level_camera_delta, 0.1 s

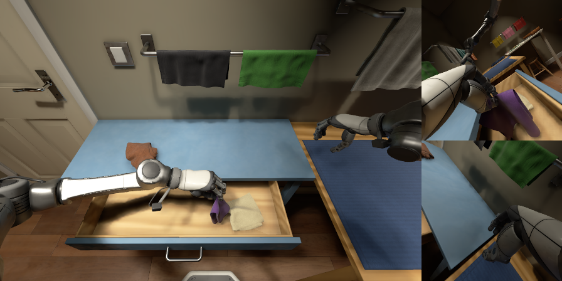R 404 460 417, -5 99 10, -47 -11 88, 47, tips 13 19 134, 25 82 136, 7 83 135, -11 83 131. L 22 563 267, 53 85 1, -85 53 -1, 1, tips 17 -42 134, 25 -59 136, 6 -59 135, -11 -53 132. Base. Head 0 47. Camera 1412, 0 73 68, 100 0 0

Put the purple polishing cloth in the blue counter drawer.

R500500500500500500499t500500500i500500500m500500500r500500500 L495509500500500500499t501491497i498507497m500504498r500500500 B500500500 E499500
